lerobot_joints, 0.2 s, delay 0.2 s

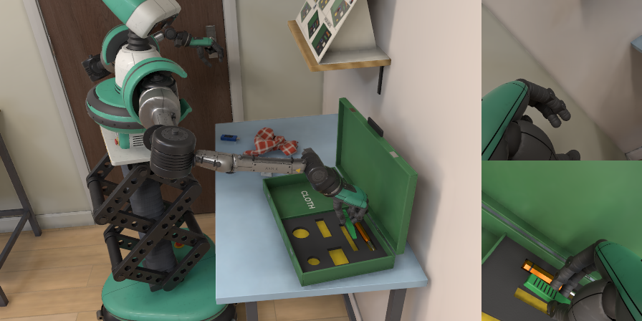R joints 98 104 -105 92 89 -38 1, 418 -614 74, 1 1 -100, 97 -23 1, 8, tips 15 34 124, 23 58 126, 7 57 125, -10 43 56, -22 42 51. L joints -40 51 58 133 80 -48 -8, 418 389 192, 37 -10 -92, -89 23 -38, 36, tips 15 -22 124, 24 -73 125, 6 -72 125, -10 -40 66, -21 -39 60. Torso joints 223. Base. Camera -142 -1345 855, 29 79 -54, 92 -39 -7
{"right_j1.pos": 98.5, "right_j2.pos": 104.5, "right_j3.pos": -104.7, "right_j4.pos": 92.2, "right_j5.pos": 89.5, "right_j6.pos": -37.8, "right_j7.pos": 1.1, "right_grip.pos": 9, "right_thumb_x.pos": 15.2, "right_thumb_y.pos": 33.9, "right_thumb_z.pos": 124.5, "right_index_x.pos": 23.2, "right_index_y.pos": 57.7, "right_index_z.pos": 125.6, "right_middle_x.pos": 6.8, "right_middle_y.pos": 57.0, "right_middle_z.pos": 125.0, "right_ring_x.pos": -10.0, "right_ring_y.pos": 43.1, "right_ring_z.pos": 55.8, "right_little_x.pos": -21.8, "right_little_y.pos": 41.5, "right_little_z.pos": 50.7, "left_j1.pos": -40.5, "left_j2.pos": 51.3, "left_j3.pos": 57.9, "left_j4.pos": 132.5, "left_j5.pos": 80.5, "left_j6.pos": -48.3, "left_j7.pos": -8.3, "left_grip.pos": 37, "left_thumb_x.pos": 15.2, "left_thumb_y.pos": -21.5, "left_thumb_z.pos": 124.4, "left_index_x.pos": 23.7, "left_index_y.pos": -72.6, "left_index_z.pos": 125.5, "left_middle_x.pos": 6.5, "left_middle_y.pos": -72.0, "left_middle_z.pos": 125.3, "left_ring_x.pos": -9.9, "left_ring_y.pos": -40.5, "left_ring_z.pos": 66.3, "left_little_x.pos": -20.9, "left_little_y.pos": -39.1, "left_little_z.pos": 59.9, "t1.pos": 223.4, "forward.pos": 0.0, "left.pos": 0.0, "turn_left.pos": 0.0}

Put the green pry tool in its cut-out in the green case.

{"right_j1.pos": 98.3, "right_j2.pos": 103.0, "right_j3.pos": -107.3, "right_j4.pos": 88.8, "right_j5.pos": 95.9, "right_j6.pos": -35.0, "right_j7.pos": -8.3, "right_grip.pos": 0, "right_thumb_x.pos": 19.5, "right_thumb_y.pos": 56.9, "right_thumb_z.pos": 115.5, "right_index_x.pos": 20.9, "right_index_y.pos": 44.4, "right_index_z.pos": 120.4, "right_middle_x.pos": 5.7, "right_middle_y.pos": 46.0, "right_middle_z.pos": 119.6, "right_ring_x.pos": -10.1, "right_ring_y.pos": 43.3, "right_ring_z.pos": 55.6, "right_little_x.pos": -21.4, "right_little_y.pos": 41.5, "right_little_z.pos": 50.7, "left_j1.pos": -40.5, "left_j2.pos": 51.3, "left_j3.pos": 57.9, "left_j4.pos": 132.5, "left_j5.pos": 80.5, "left_j6.pos": -48.3, "left_j7.pos": -8.3, "left_grip.pos": 37, "left_thumb_x.pos": 15.3, "left_thumb_y.pos": -21.4, "left_thumb_z.pos": 124.4, "left_index_x.pos": 23.7, "left_index_y.pos": -72.1, "left_index_z.pos": 125.6, "left_middle_x.pos": 6.5, "left_middle_y.pos": -72.2, "left_middle_z.pos": 125.3, "left_ring_x.pos": -10.0, "left_ring_y.pos": -40.9, "left_ring_z.pos": 65.5, "left_little_x.pos": -20.6, "left_little_y.pos": -39.1, "left_little_z.pos": 60.0, "t1.pos": 223.4, "forward.pos": -0.1, "left.pos": 0.0, "turn_left.pos": 0.0}
